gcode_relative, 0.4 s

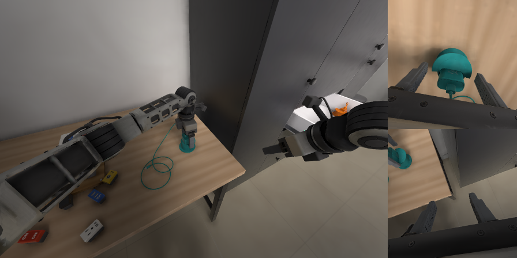R 413 -216 310, 48 22 -85, 42 -91 0, 64. L 554 80 179, 0 0 -100, -88 -47 0, 92. Base. Head 6 42. Camera 123 8 625, 74 7 -67, 10 -100 0

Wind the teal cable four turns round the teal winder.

T2 G91 G1 X-0.3 Y2.2 Z-10.9
